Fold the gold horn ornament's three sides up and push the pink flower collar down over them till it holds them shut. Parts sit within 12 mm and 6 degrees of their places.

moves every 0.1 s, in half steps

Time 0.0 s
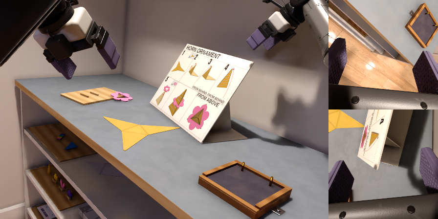C517 R576515487451577542567502574094e607517396 L468528398546575547588465469094e470496298

hold
hold
L503498503503500497500
L510492507506500495500e499498499
L515488513509500492500e496496498
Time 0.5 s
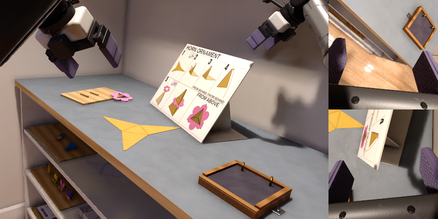C517 R576515487451577542567502574094e607517396 L470527399548572549587464468094e470496298

L519482518515500489500e496496498
L523476522518498487500e497498497
L527470524521498481500e496496498
L529464528522496477500e494496497
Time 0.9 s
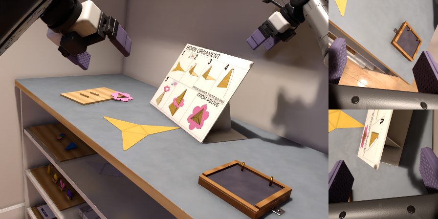C517 R576515487451577542567502574094e607517396 L474523403554561557584459464094e469495297

L528458531524492476500e494496497
L527452532527490473500e494494497
L526450531528488469500e493492495
L517448530525484466500e493492495
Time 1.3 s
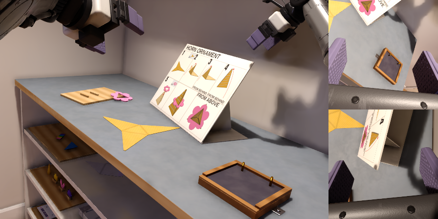C517 R576515487451577542567502574094e607517396 L480511411560534573576449461094e467494297

L510448529523478463500e493494495
L502450528519474461500e493494495
L493458528514470460500e493492495
L483466526509466459500e493492495
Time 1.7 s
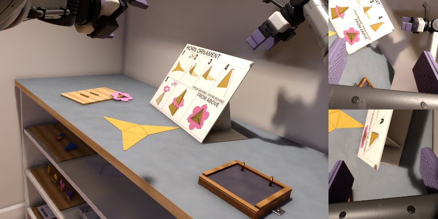C517 R576515487451577542567502574094e607517396 L480502417549508587566432468094e466492296

L474478522503464459500e492492494
L468492518497462459500e492492494
L461510514489458458500e492490494
L460530507479458459500e493490493
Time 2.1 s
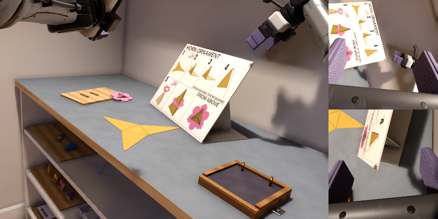C517 R576515488451577542567502574094e607517396 L472501421522501597549413490094e464490295

L462550500470460462500
L468564492463462463500e492490494
L477576481458464466500
L487590468450468467500e490490493
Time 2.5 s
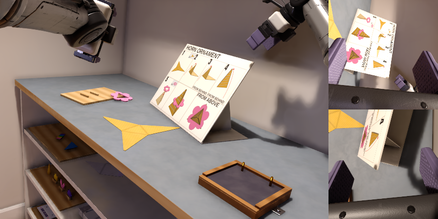C517 R576515487451577542567502574094e607516396 L466516418499526597522406526094e462488293

L498596456448472467500e492490494
L509598445445478469500e492488494
L520594436442484472500e492488494
L530588426442490472500e492490494
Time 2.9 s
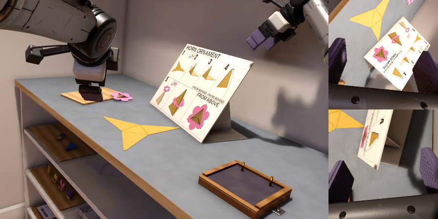C517 R576515487451577542567502574094e607516396 L469537405495564577495423564094e461486292

L540578420442494472500e492490494
L543568417444498475500e492490497
L545556416446502477500e492490497
L546544417450504478500e494492497
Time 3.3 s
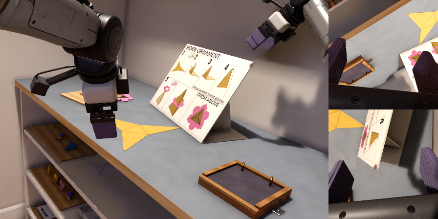C517 R576515487451577542567502574094e607517396 L479551387509589545483457588094e459484291

L547532421454506477500e494492497
L544522427460506480500
L538514435465506483500
L532510443470506485500
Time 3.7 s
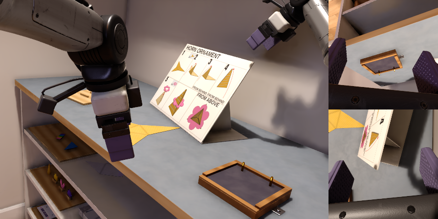C517 R576515487451577542567502574094e607517396 L488555372524595518483486598094e458482290

L527504456477506486500
L520502465482506489500
L514500477488504492500
L508500488493502495500
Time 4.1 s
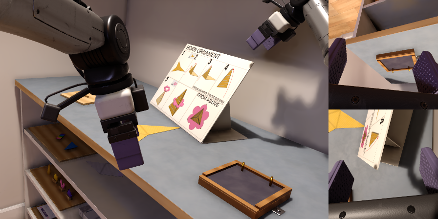C517 R576515487451577542567502574094e607517396 L492556365531595506485498599094e458482289

hold
hold
hold
R495506488502494496500
R487512474505486490500
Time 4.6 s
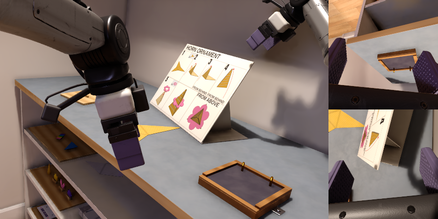C517 R575516487451577541566501575094e608517395 L493556365532595505486500599094e458482289

R475524449506474483500
R466534431509464478500
R460542418511456474500e540504449
R456544410511450471500e546502452
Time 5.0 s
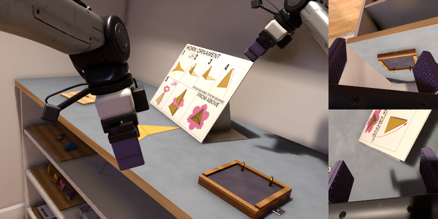C517 R569522473454582535544487589094e614517386 L492556365532595505486500599094e458482289

R454544406510446472500e546498458
R454544406510446475500e543496464
R454546406511446476500e539496472
R454546406509444478500
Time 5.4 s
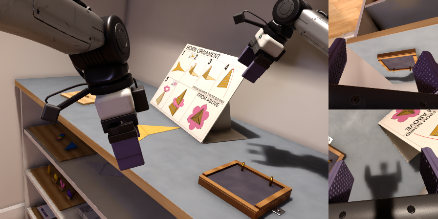C517 R560531455459587526508475596094e623517378 L492556365532595505486500599094e458482289

R454546406508444479500
R456544408506444480500
R454544406505442482500e520498504
R454544406504442483500e515500511
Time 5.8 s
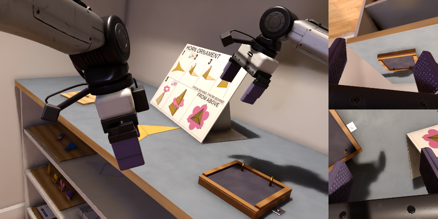C517 R549542432465593514458471586094e628516376 L492556365532595505486500599094e458482289

R456544408503442486500 L500500500
R454544406502442487500
R456542410502442490500
R458540416500446492500
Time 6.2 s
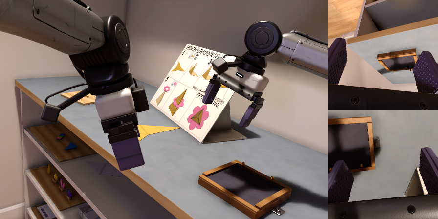C517 R540551412471596503423475559094e628516378 L492556365532595505486500599094e458482289

R467532432500456494500
R475522449500466497500e487502515
R487512474499482499500e494502514
hold
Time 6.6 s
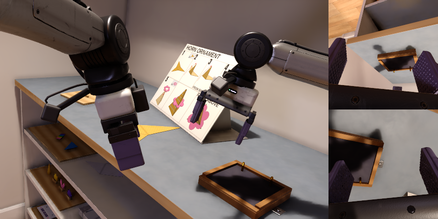C517 R534557401474597497410477538094e625517380 L492556365532595505486500599094e458482289

R499500499500500500500
hold
hold
hold
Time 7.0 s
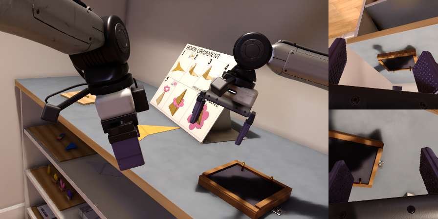C517 R534557400474597497410477537094e625517380 L492556365532595505486500599094e457482289

B504500495
B512500486
B522500475
B531501466
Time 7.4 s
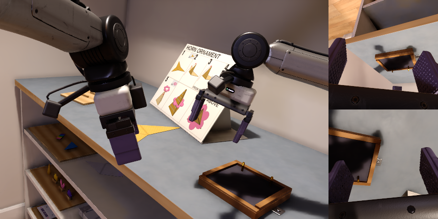C517 R534557405474597497412478541094e623517382 L491556371532595504490500599094e453482298

B539502457
B547503449
B554505441
B559508436
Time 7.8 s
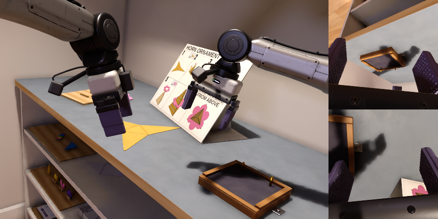C517 R530557426474597501419477554094e616517390 L483556399532595499505500600094e434482331

B563512431
R500500500 B565516428
B566520427
B565523427
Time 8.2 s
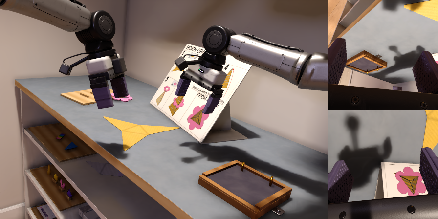C517 R526557454475597507432477570094e602517400 L474556437531595492526500597094e412482381

B563526427
B558529430
B553530435
B547529440
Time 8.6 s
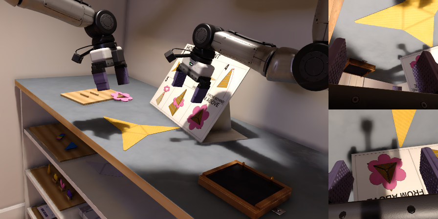C517 R523557478477597512448477582094e586517409 L469556473529595486545500589094e397482431

B539528446
B532525454
B525521463
B518516473
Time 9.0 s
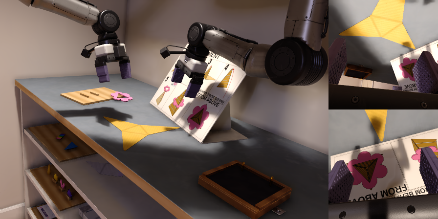C517 R522557492479597515460477589094e574517415 L467555494527595482558500582094e390482463

B510509482
hold
hold
hold
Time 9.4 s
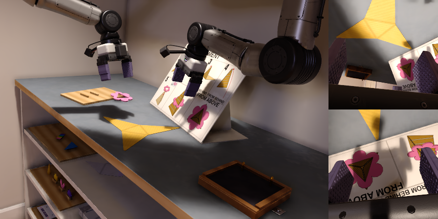C517 R522557494479597516463478590094e572517415 L468556498526595481560500580094e389482469

hold
hold
hold
hold
R500510500e500510500 L500510500e500510500
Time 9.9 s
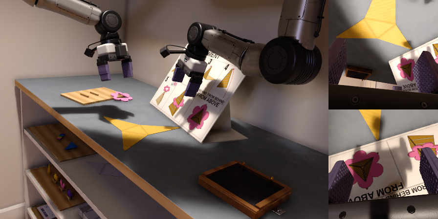C517 R522557494479597516463477590094e572517415 L468556498526595481560500580094e389482469

R500524500e500524500 L500524500e500524500
R500534500e500536500 L501534499e500536500
R500534500e500536500 L500534500e500536500
R500524500e500526500 L500524500e500524500
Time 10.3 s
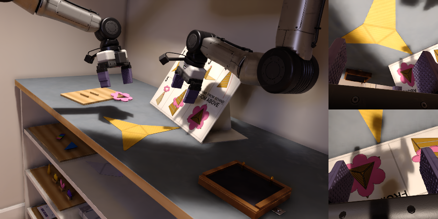C517 R522563494479597516463477590094e572523415 L468562498526595481560500580094e390488469

hold
R500500500
hold
hold
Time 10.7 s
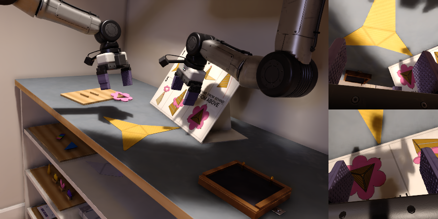C517 R522564494479597516463477590094e572525415 L468563498526595481560500580094e389489469

R497518500497500494460 L506516495497500497460
R494538503493500487460 L512536489495500494460
R490560504490500480460 L519558482492500491460
R490574504487502474500 L524572478492500488500
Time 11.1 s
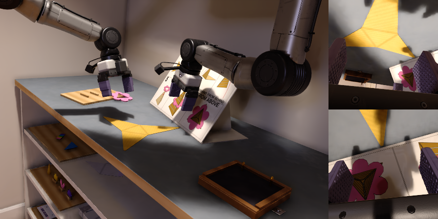C517 R521572494488599511461485591094e569525419 L470570496530593477560500580094e392493469

R490580504487502474500 L525578477491500487500
R490578504488500475460 L522576480492500488500
R493568504492500483466e479498539 L515566486495500494500
R496554501 L507554493497500497460
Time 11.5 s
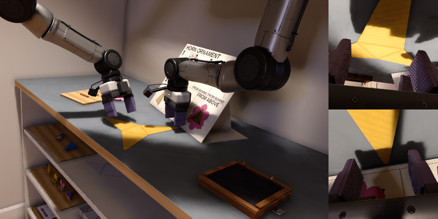C517 R519588495505600503461499592060e562525427 L475586492537589472560500580077e400501467

R500540500500500497500 L503540497499500499460
R500526500 L501526499500500500460
L499514501501500501467
R500510500 L499508499
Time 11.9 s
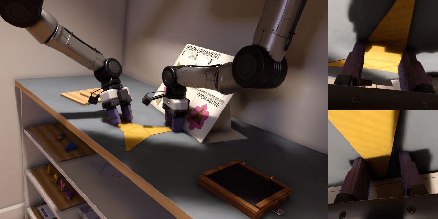C517 R519593495506600503461500592044e561524429 L474591492537589472560500580045e403503467

hold
hold
hold
R500498497500502500526 L503500492499500499540
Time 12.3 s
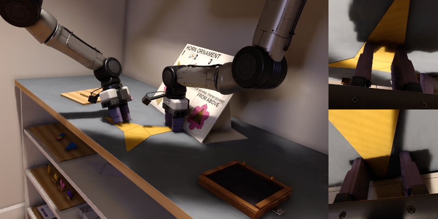C517 R519593495506600503460500592044e561524429 L475591492537589472560500580027e403503467

R500482497 L502488493499500499540
R499452499 L496466498501500501540
R499430501 L487444512505500506540
R499432501 L479432519508500512540
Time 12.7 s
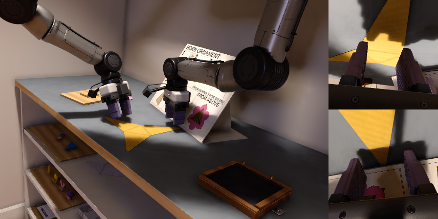C517 R519584495506600503461499592059e561525427 L474585492535590474560500580046e399500467

R501446499e506500497 L475430520509500513533
R503470500 L477440519509500513500
R501490501 L481454515507500510500
L491474508504500504500
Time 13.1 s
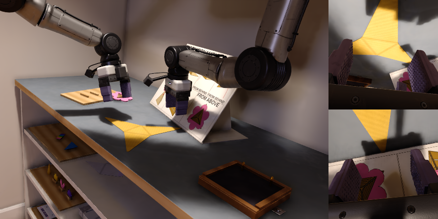C517 R519577495506600503461500592070e562525426 L469572496527594480560500580079e393493468

hold
hold
R500500500
hold
hold
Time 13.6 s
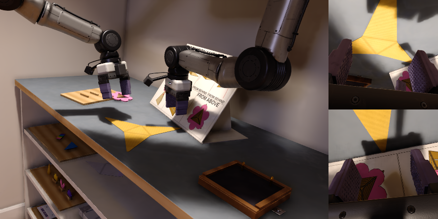C517 R519577495506600503461500592070e562525426 L468571497526594480560500580079e392493468

hold
hold
R497516497497498503486 L509516492497500497460
R497534494497496506500 L519534485493500493460
R499552493497494508500 L532554476489500485460
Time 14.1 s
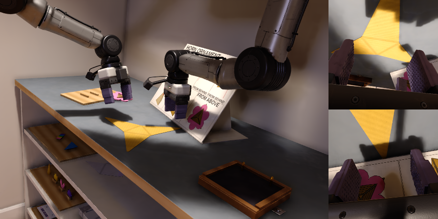C517 R519582494503600501459500591066e562525426 L471576494530593477560500580071e394495468

R500562492497494508500 L538566473488500484460
R502556496 L531568477491498487460
R506542500 L518560487
R503530503 L506546495499500499500
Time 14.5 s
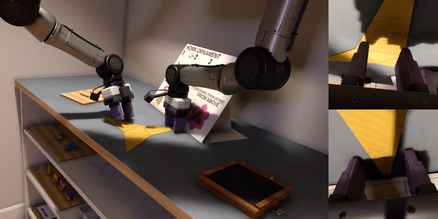C517 R519592494501600500457500591056e562525428 L477588491537589472559500580039e402502466

R501520501 L501532499
R500510500 L500516500
L497510500500500500500
R500510497500500500500
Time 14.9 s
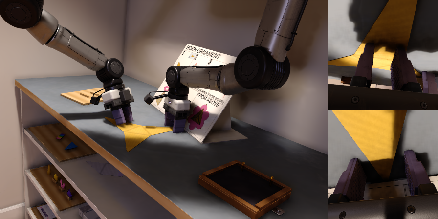C517 R519594494500600500457500590056e562524428 L477591490538588472560500580026e404504466

hold
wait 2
R504508499
R507504502
R515500505
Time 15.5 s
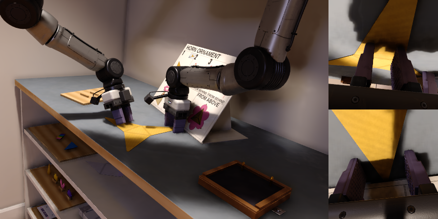C517 R519594494500600500457500590056e562525428 L477591490538588472560500580026e404504466

R524498508
R522498509
R519498509
hold
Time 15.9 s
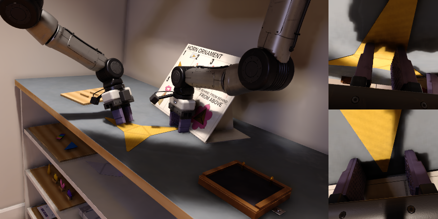C517 R524593496500600500457500590056e565525428 L477591490538588472560500580026e404504466

hold
hold
R497494500
R494492497500500497486
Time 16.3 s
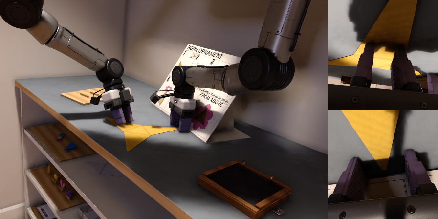C517 R524593496500600500457500590056e565525428 L477591490538588472560500580026e404504466

R489494494502502493500
R485500492505506490500e490498498
R489506494503504492500
R497510497502502496500
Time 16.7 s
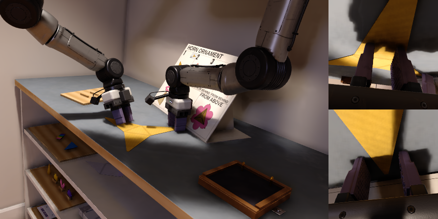C517 R521593495506600502460500592042e563525428 L477591490538588472560500580026e404504466

R500508500
hold
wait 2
R500502500499500499497
hold
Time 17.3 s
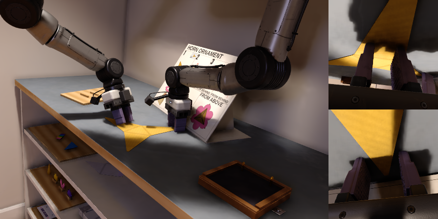C517 R521593495506600502460500592042e563524428 L477591490538588472560500580026e404504466

hold
hold
R501502499500498500497
hold
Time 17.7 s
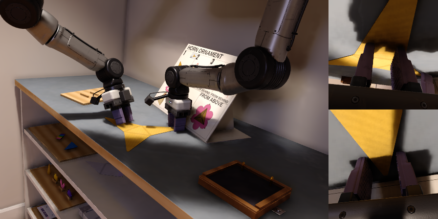C517 R521593495506600503460500591036e563524429 L477591490538588472560500580026e404504466

R501502499500500500497
hold
R501502499500500500497
hold
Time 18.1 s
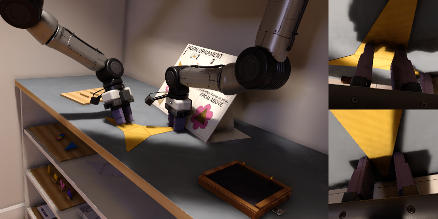C517 R521593495506600503460500592030e563524428 L477591490538588472560500580026e404504466

R501502499499500499497
hold
hold
Re522502512
